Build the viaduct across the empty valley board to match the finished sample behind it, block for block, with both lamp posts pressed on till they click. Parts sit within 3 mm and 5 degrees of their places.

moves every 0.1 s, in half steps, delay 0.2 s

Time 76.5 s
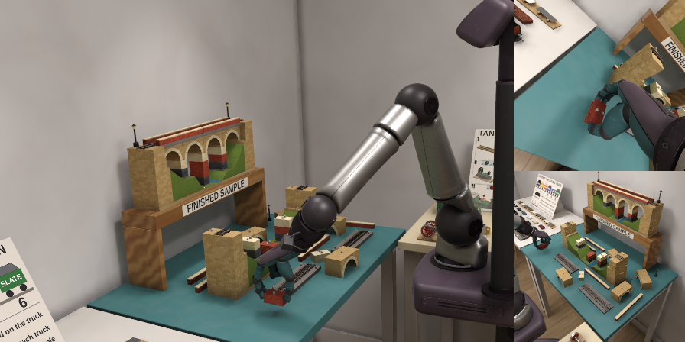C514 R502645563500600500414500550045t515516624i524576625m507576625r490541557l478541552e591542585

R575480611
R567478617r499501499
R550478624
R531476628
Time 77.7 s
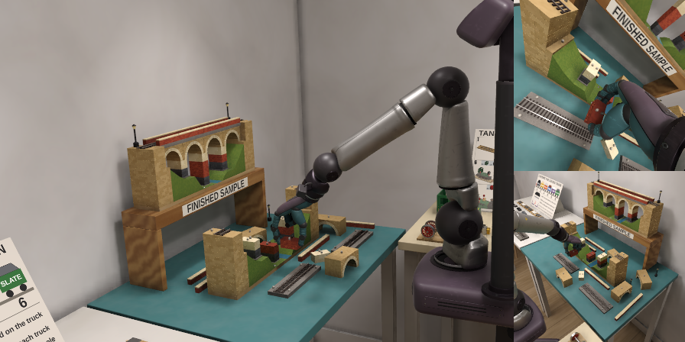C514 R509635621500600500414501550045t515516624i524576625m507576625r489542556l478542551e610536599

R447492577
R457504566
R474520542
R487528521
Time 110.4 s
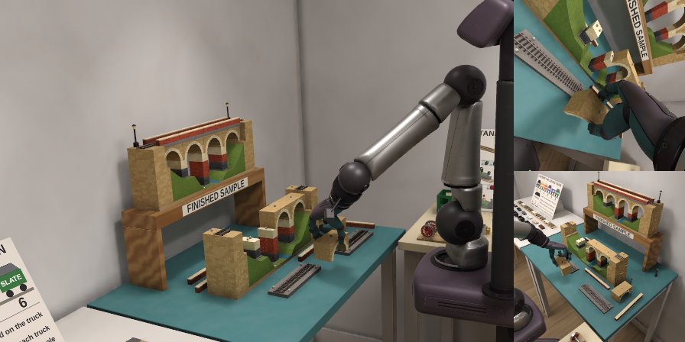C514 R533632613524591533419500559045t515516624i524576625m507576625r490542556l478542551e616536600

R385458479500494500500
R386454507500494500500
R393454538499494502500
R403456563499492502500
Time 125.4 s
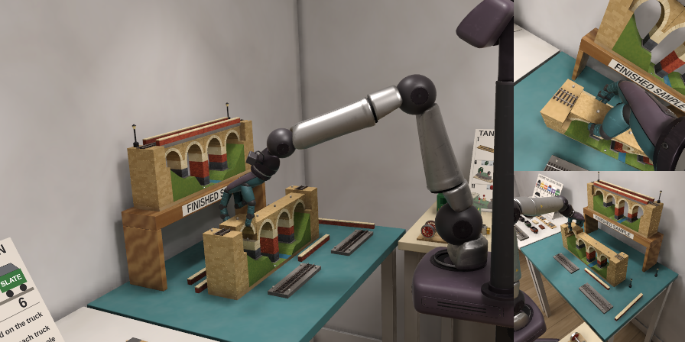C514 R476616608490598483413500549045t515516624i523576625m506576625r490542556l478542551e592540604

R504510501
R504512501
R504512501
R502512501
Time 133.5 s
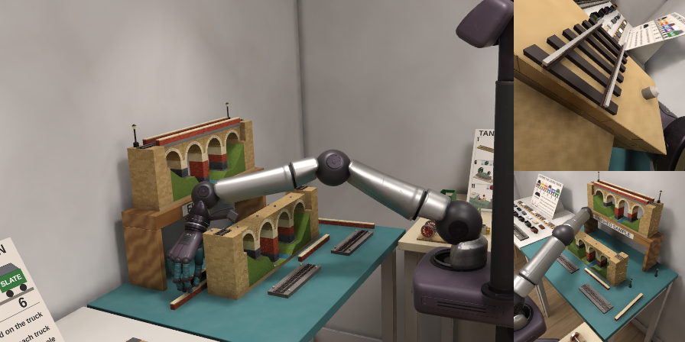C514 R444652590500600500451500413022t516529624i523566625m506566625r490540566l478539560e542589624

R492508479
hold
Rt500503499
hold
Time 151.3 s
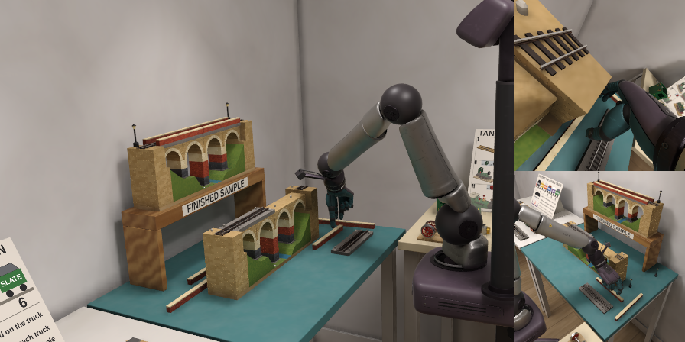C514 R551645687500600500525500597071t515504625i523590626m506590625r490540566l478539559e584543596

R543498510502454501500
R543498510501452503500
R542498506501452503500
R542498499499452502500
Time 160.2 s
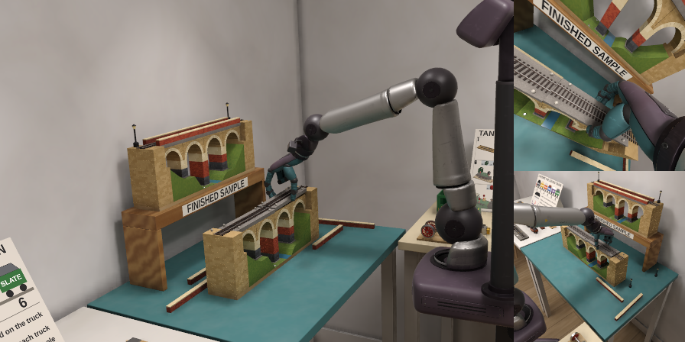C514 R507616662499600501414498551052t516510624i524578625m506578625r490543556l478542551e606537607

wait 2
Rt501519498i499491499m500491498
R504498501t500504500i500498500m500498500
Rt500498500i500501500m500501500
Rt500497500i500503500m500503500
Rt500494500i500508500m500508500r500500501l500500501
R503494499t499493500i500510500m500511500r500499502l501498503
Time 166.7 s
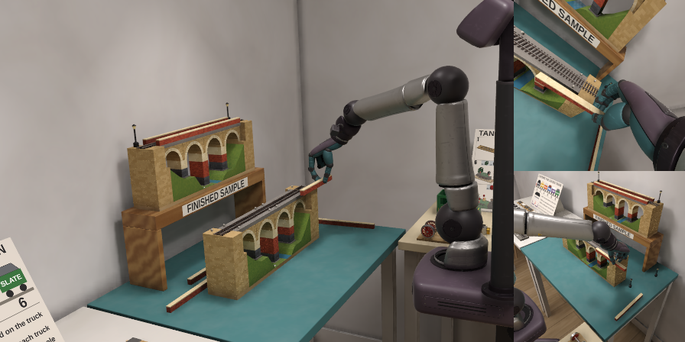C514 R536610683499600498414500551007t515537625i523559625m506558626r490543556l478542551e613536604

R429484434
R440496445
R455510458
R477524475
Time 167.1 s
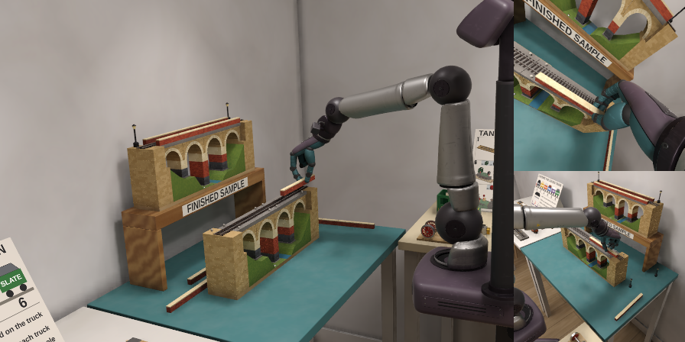C514 R522606671499600498414500551007t515537625i523559625m506558626r490543556l478542551e612536603

R491528489
R501518498
hold
hold
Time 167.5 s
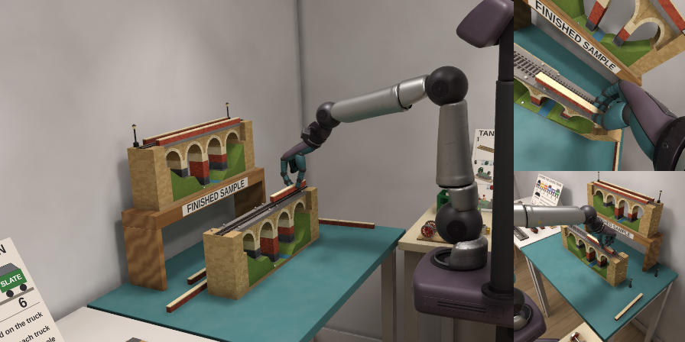C514 R517610666499600498414500551007t515537625i523559625m506558626r490543556l478542551e611536604

hold
hold
R504504499501498503500
R507508498503498505500
R507510498
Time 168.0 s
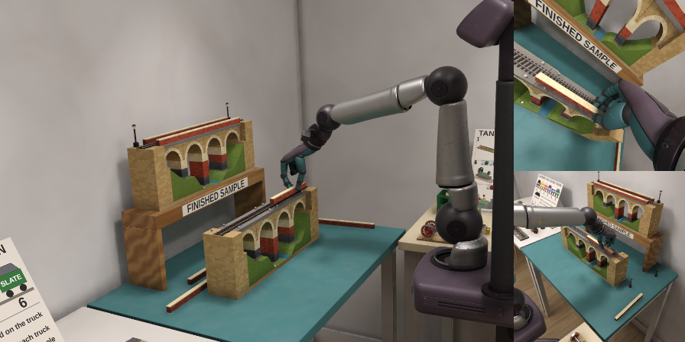C514 R517610666499600498414500550007t515537625i523559625m506558626r490543556l478542551e611536604

R506510500
R503512499
R502514501
hold
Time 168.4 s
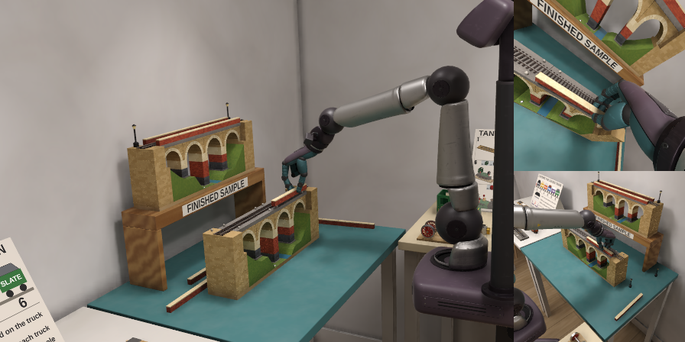C514 R518612666497600499413498550007t515537625i523559625m506558626r490543556l478542551e612536603

R502504501
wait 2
Rt501513496i499494498m500493497
R502498501t500502500i500499500m500499500
Rt500498500i500502500m500502500
Rt500497500i500504500m500504500
Rt500492499i500508499m500508499r500499501l500499501
R502494501t500492499i500507500m500506499r500499502l501497503
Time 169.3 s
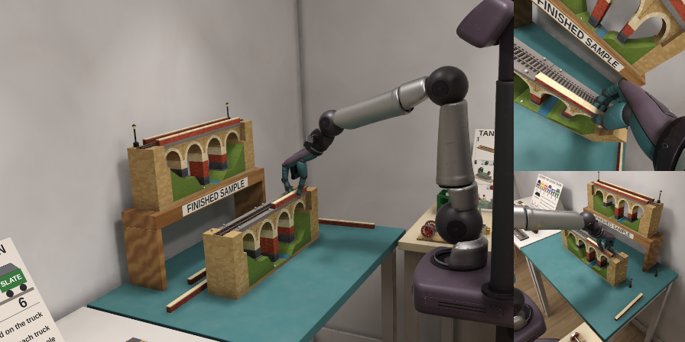C514 R518614666497600499413498550011t515535625i524560626m506560626r490543556l478542551e611536603

R501480498t500495500i500503500m500505500r500498506l501498505
R503462499t500498500i500501500m500503500r500499504l500499503
R520446504500508500500m500501500r500499507l500501504
R542444512500516500500r500499505l500499504
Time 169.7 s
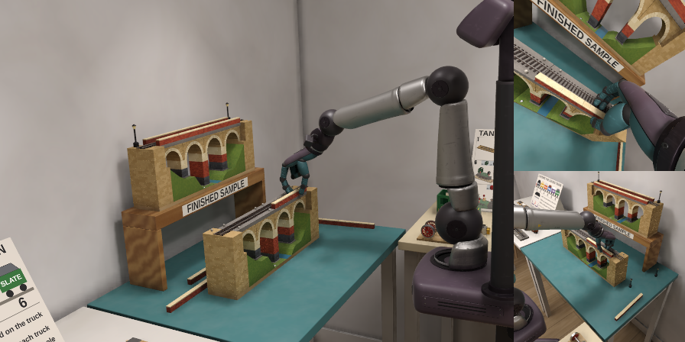C514 R518612666497600499413498550025t515527624i524567625m506567625r490541560l479540554e612536603

R565468519500530500500l501499504
R579500524500538500500r500500502
R579528524500544500500
R575538523501546498500
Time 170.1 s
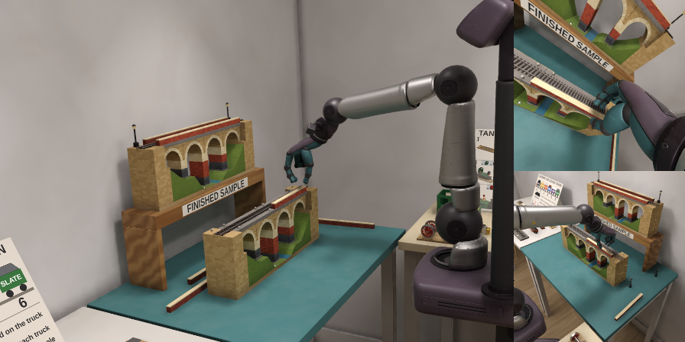C514 R525604668497600500419498559025t515527624i524567625m506567625r490540565l479539559e619536600

R570540523501548498500
R567542526501548498500
R563542531501548498500
R559542538499546497500
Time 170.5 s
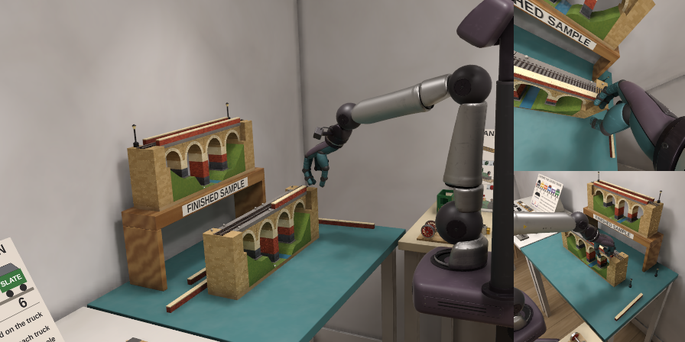C514 R538611672497600500439498579025t515527624i524567625m506567625r490540566l479539559e624536597

R555542545499546497500
R549544550500548500500
R543544554500548500500
R540542557501548498500
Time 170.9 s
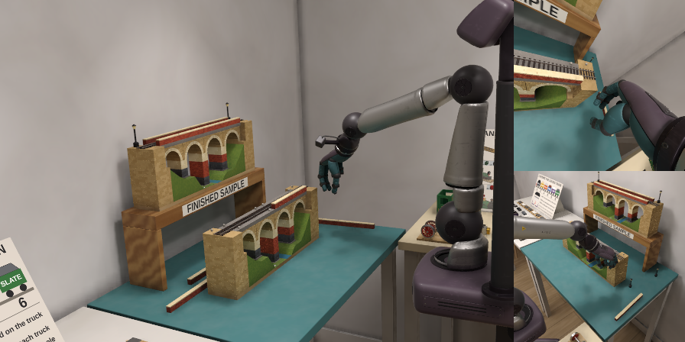C514 R548618679498600500463499593025t515527624i524567625m506567625r490540566l479539559e622536598

R534540564501546498500
R529538566501546498500
R524540569500548500500
R521538570500548500500
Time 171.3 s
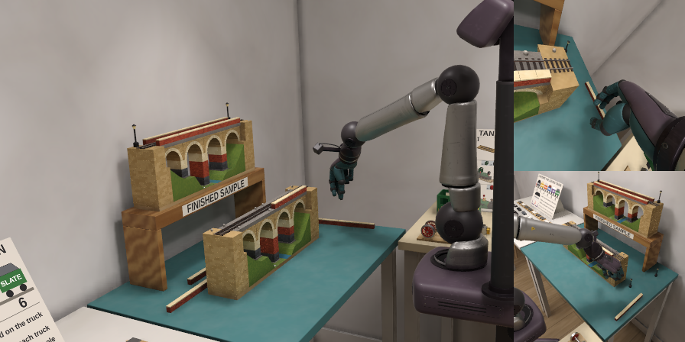C514 R554626689499600501490499600025t515527624i524567625m506567625r490540566l479539559e613536604

R520542568500548500500
R520544566499546497500
R519552563499546497500
R518560561500542500500
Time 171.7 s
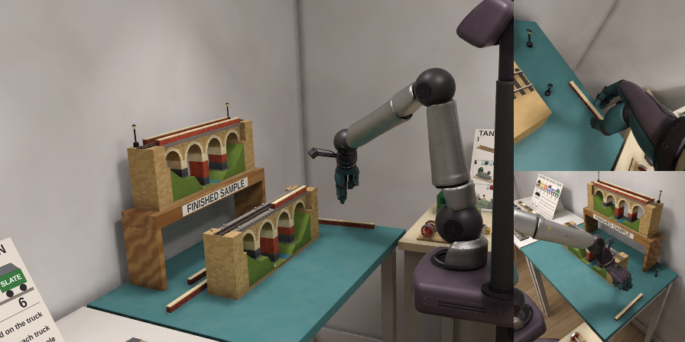C514 R558633701499600500519500598025t515527624i524567625m506567625r490540566l479539559e600539612

R514566547500534500500
R512566533500524500500
R506556519500514500500
R504544508
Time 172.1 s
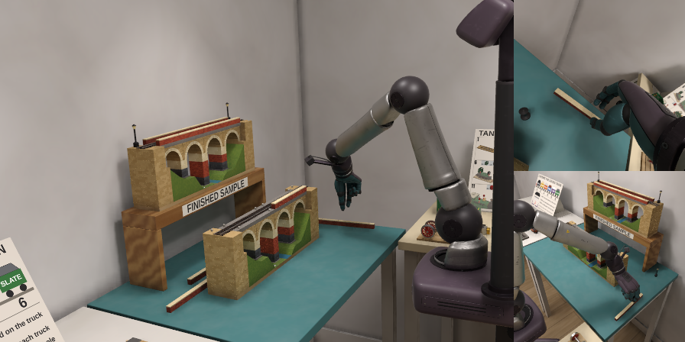C514 R560643711500600500541500591025t515527624i524567625m506567625r490540566l479539559e588544621

R502526501
hold
hold
hold
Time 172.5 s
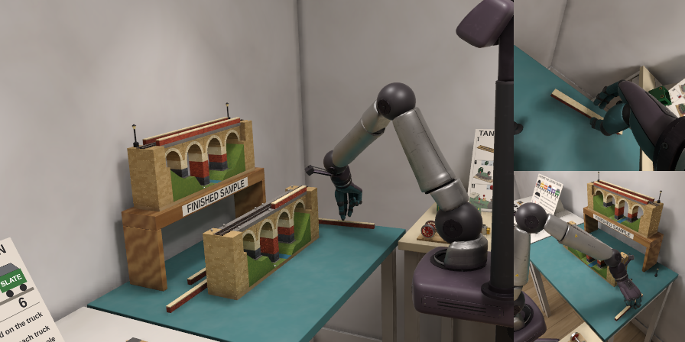C514 R561650712500600500545500589025t515527624i524567625m506567625r490540566l479539559e584546624

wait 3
R500500500
hold
hold
R501498498
hold
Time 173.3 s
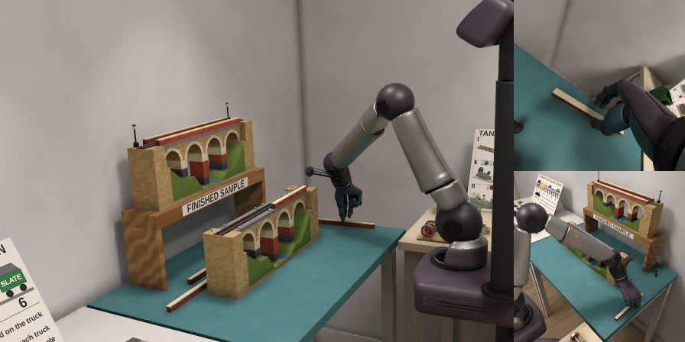C514 R560651712500600500545500589025t515527624i524567625m506567625r490540566l479539559e584546624

hold
R503506499
R503512499
R504518499
R502518501t500505500i500496500m500495500
R502516501
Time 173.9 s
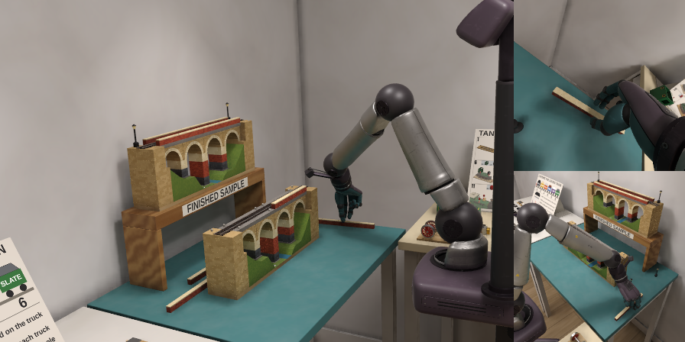C514 R561652712500600500545500589025t515527624i524567625m506567625r490540566l479539559e583547624

R503512499t500505500i500496500m500495500
R503506499t500504500i500496500m500495500
Rt500504500i500496500m500495500
Rt500504500i500496500m500495500
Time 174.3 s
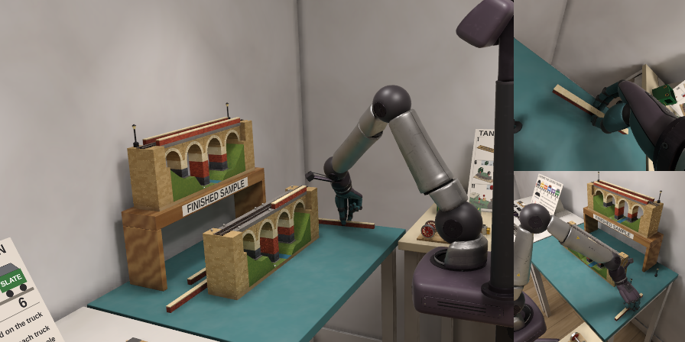C514 R561655712500600500545500589014t515533624i524562625m506561625r490540566l479539559e582548625

Rt500501500i500496500m500499500
Rt500500499i500496500
Rt500505499i500499500m500497499
Rt501514496i499497498m499493497r500500498l500500498
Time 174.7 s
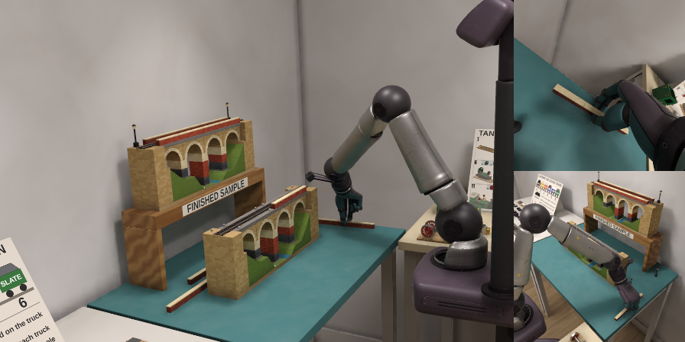C514 R561655712500600500545500589010t515533625i524558626m506559626r490540566l479539559e582548625

R500496500t502521493i498494497m499491496r500500497
R501482498t502521492i498491496m499490495l501500497
R501462498500498500500r500500497
R501436498500492500500t502519493m500489495r500500497l501501497
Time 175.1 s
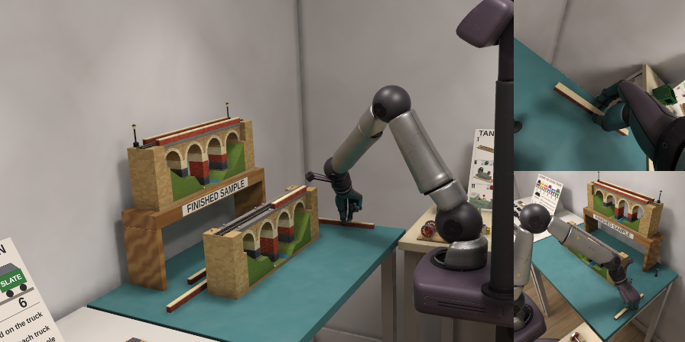C514 R561654712500600500545500589007t515537624i523559625m506558625r490540564l479539557e582547624

R501416498500484500500r500500497
R497400497500472500500r500500497l500500498
R493392496500462500500r500500497l500500498
R485390493500454500500
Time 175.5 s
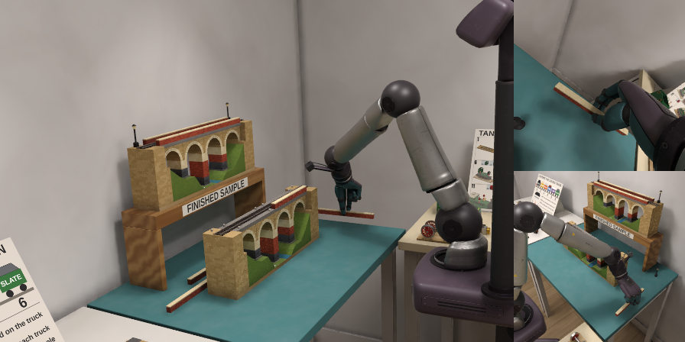C514 R560642712500600500538500593007t515536624i523558625m507558625r490540560l479540554e590543620

R480392491500452500500
R473398487500452500500r499501498l500501499
R464404482500452500500
R447414474500452500500
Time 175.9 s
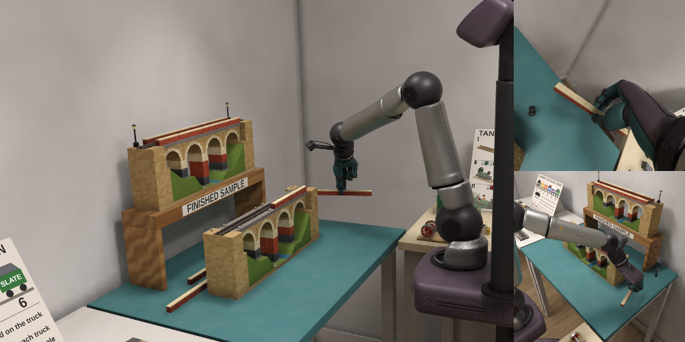C514 R557623711500600500511500599007t515536624i523558625m507558625r490540558l479540552e602539614

R432426469500452500500t501519493r500501499l500501499
R419450465499452502500
R410470460499452502500
R408486453499452502500r500502499
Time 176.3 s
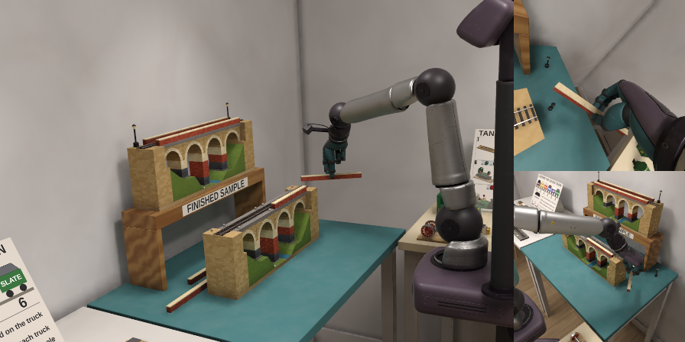C514 R546610706501600500483500598007t515536624i523558625m507558625r490542556l478541551e606537611

R407490448500452500500
R414492442500452500500
R418490437499452502500
R424490431499452502500
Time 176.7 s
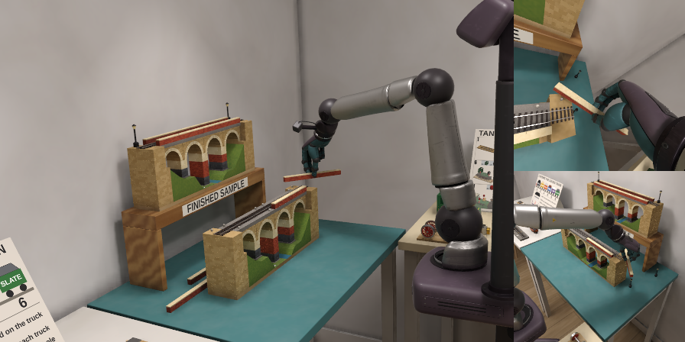C514 R530608698501600500455500589007t515536624i523558625m507558625r490543556l478542551e605538612

R428490426499452502500
R434490419499450502500
R438490414499452502500
R443488412499454502500
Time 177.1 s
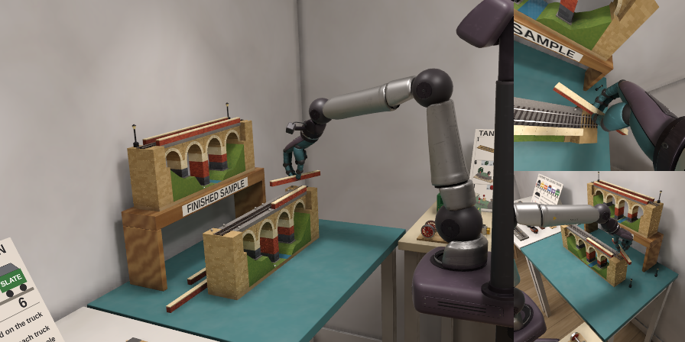C514 R517607685500600500432500573007t515536624i523558625m507558625r490543556l478542551e605538612

R445490412500460500500
R450498420500470500500
R457508431500482500500
R473522453
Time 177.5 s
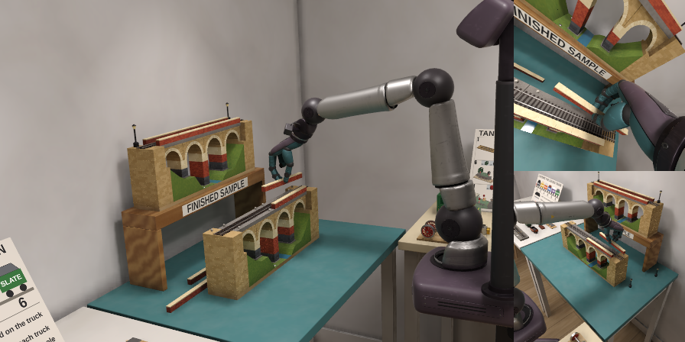C514 R507605670500600500416500554007t515536624i523558625m507558625r490543556l478542551e605538611

R487530475499496502500
R498526493
hold
R502502501
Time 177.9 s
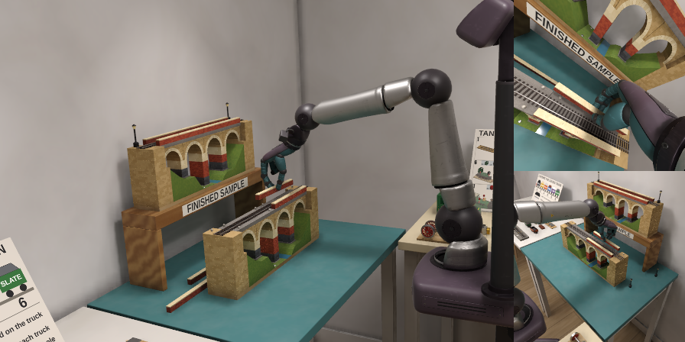C514 R503610664500600500414500550007t515536624i523558625m507558625r490543556l478542551e604538611

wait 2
R504500499502500501500
R506502500504496499500
R506506500506496500500
R504510499
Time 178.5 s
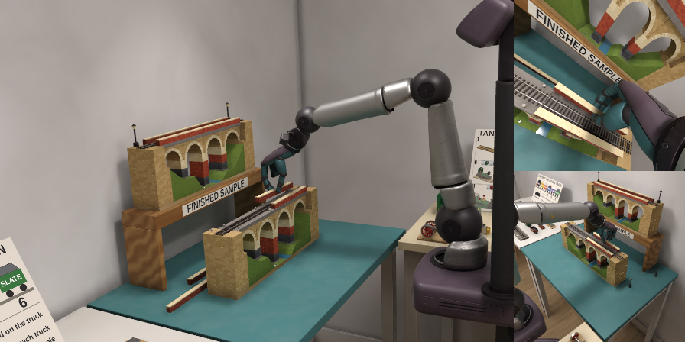C514 R503611664500600501413499550007t515536624i523558625m507558625r490543556l478542551e604538611

R503512499
R503512499i499492498
R502510501
hold
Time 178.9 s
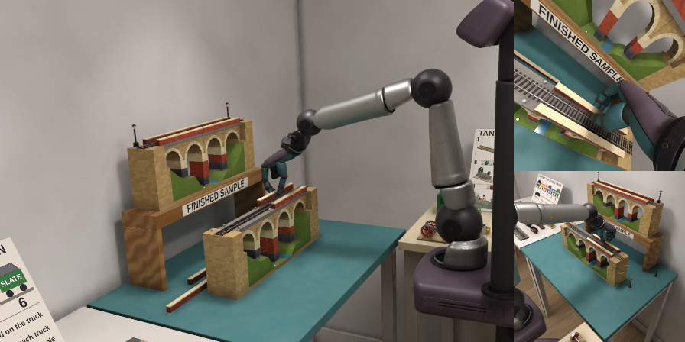C514 R503613664500600503413498549007t515536624i523558625m507558625r490543556l478542551e604538611

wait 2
Rt500511496i499495498m499494497
R503498499t500501500i500499500m500499500
Rt500498500i500502500m500502500
Rt500496500i500504500m500504500
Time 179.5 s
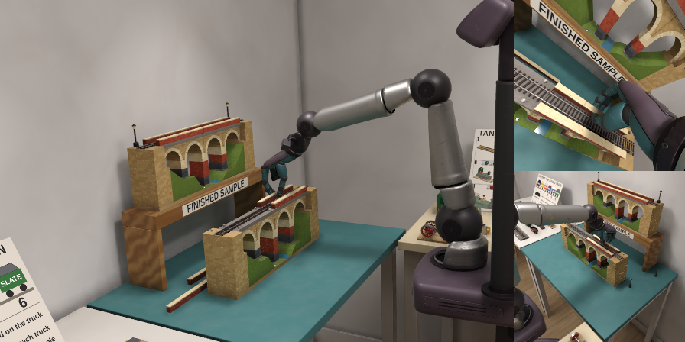C514 R503613664500600503413498549007t515536624i524559625m507558626r490543556l478542551e604538611

Rt500493500i500507500m500507500r500499502l500499501
R502494501i500506500m500506500r500498504l500499503
R504478501t500496500i500503500r500496505l500499503
R500462500t500498500i500502500m499502500r500499506l501498506
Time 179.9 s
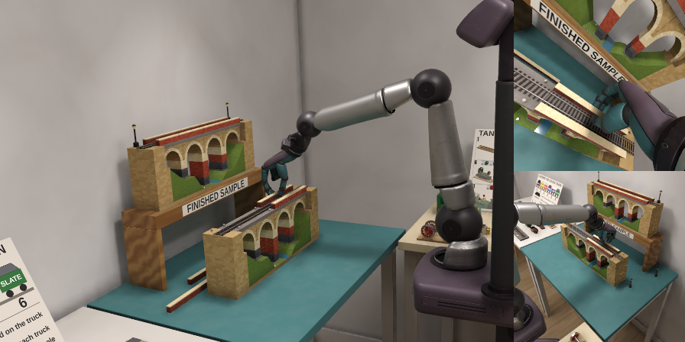C514 R503613664500600503413499549019t515530625i524564626m507564626r490543557l478541552e604538611

R482456486i500501500r500500504l500500503
R456462469r500501503l500500503
R426478450r500500502l500500502
R409494438r500500502l501499503
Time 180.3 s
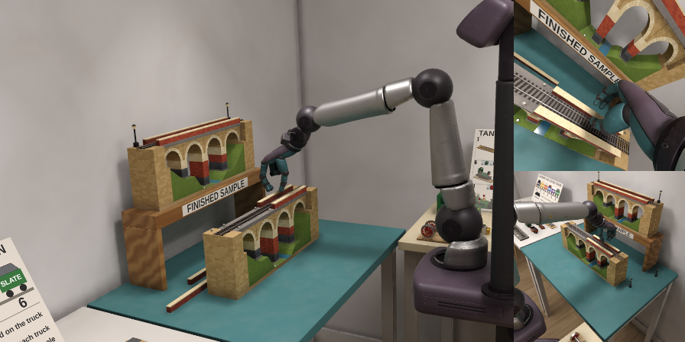C514 R502608663500600503413498549024t515527625i524567625m506567626r490541563l478540557e603538611

R400516431498500499500l501500501
R399534429497500497500l501500501e421526516
R407556431496502494500r500499501e415532516
R416572435494502492500e412538511
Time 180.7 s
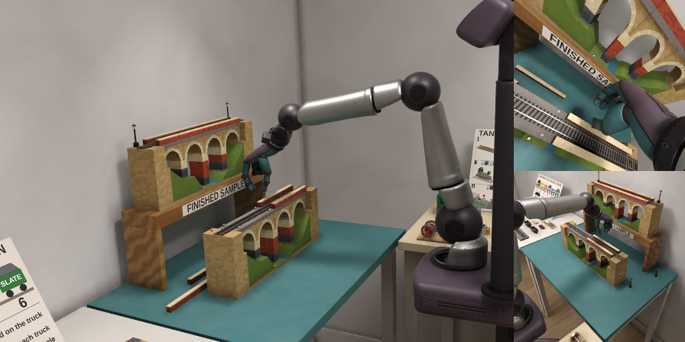C514 R486608653500600502413499549025t515527625i524567625m506567626r490541565l479539559e592541613

R428588438492502491500
R437596443492502491500
R441600449492502491500
R442600453492502491500
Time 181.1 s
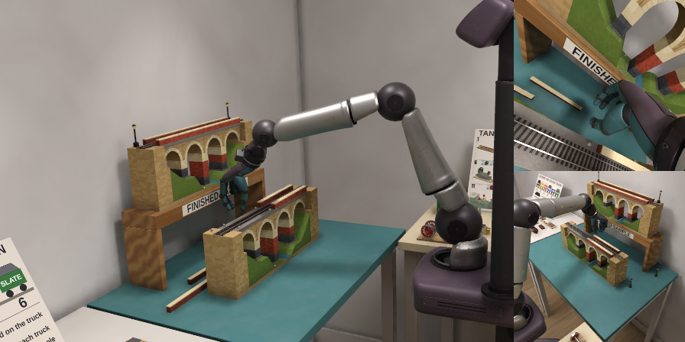C514 R471620641506600499413506549025t515527625i524567625m506567626r490540566l479539560e577548614

R440592459492502491500
R439582467492502491500
R446568478494502494500
R456558488496500494500
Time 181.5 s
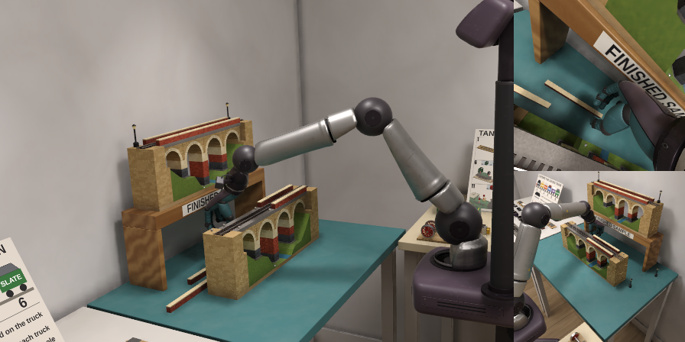C514 R461637633512599494414513550025t515527625i524567625m506567626r490540566l479539560e562558614

R472546495
R486538498
R496522501
hold
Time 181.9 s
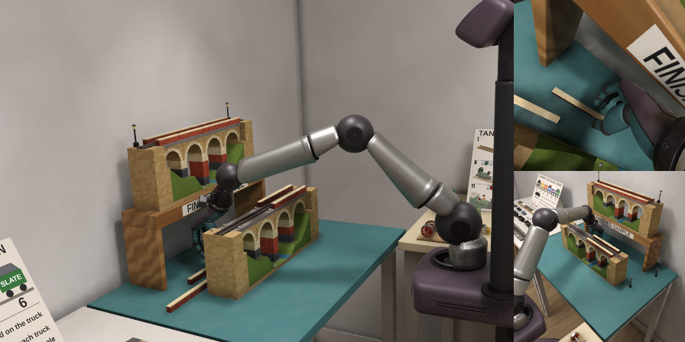C514 R453648631515598492415518550025t515527625i524567625m506567626r490540566l479539560e555566615

R502500501
hold
hold
R504506501
R503514503
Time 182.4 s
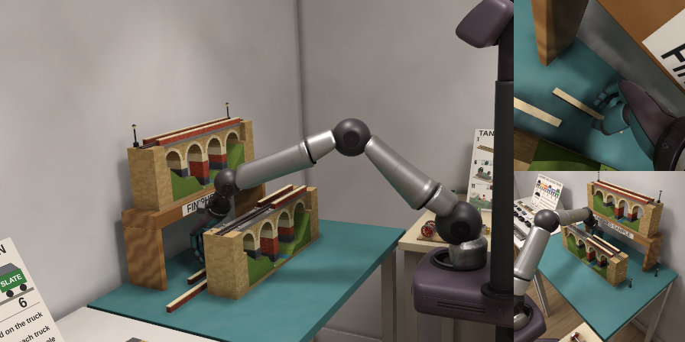C514 R453650630515598492415517550025t515527625i524567625m506567626r490540566l479539560e554566615

R503520503
R501520503t500506500i500495500m500494500
R502518501
R503514499i500494500m500494500
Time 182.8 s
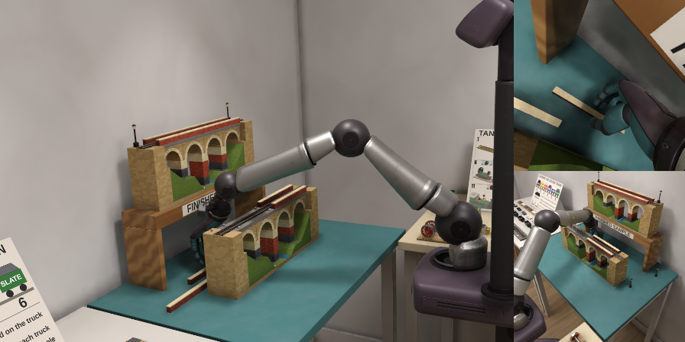C514 R453653631515598492415517550023t515528625i524566626m506566626r490540566l479539560e553567615

Rt500505500i500494500m500494500
R502502501t500505500i500494500m500494500
Rt500503500i500494500m500498500
Rt500505498i499498499m500497498
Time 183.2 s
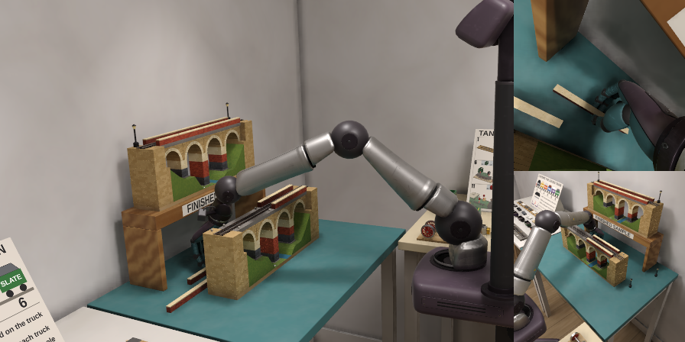C514 R453655631515598492415517550010t515533625i524559626m506558626r490540566l479539560e553567615

Rt501513496i498495498m500494497r500501498l500500498
Rt502521492i498492496m499491495r500500497
Rt502522492i498490496m499490495r500500497l501500497
Rm499489495r500500497
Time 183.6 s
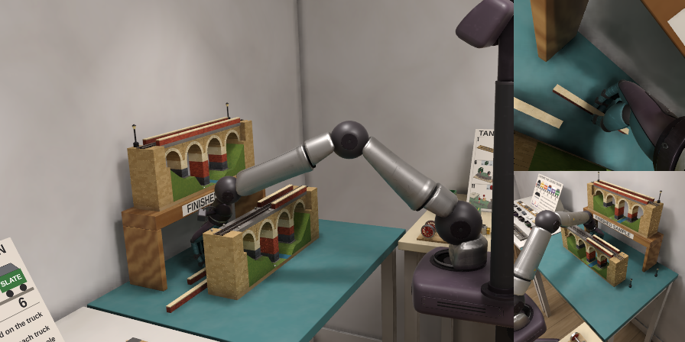C514 R453655631515598492415517550008t515535624i523557626m506558626r490540565l479539558e553568615

Rr500500497l501500497
R504498501r500500497
Rr500500497l500500498
Rr500500497l500500498
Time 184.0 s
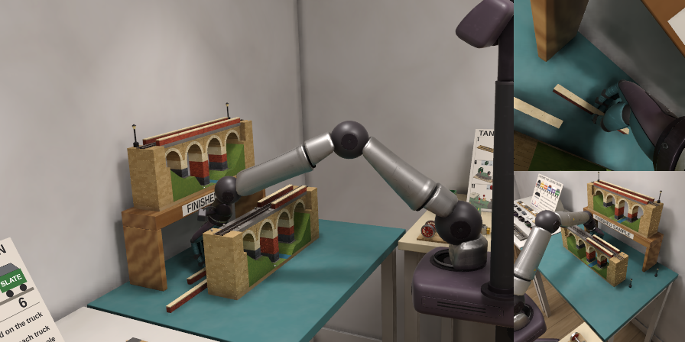C514 R453655631515598492415517550007t515536624i523557625m506557626r490540561l480539555e553568615

hold
Rr500501498l500501498
hold
hold
R504482501r499501499l500501499
